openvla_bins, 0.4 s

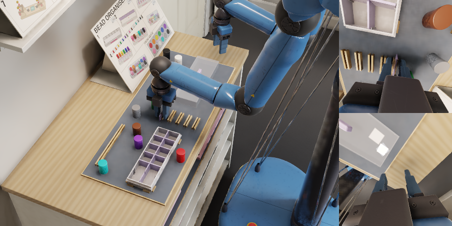R 204 -270 1998, 1 69 73, -37 -67 64, 46. L -28 1 1807, 1 69 72, -92 -28 28, 22. Base. Camera 1344, -1 -69 -72

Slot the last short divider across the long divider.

128 128 128 128 128 128 125 128 128 128 128 127 127 0 128 128 128
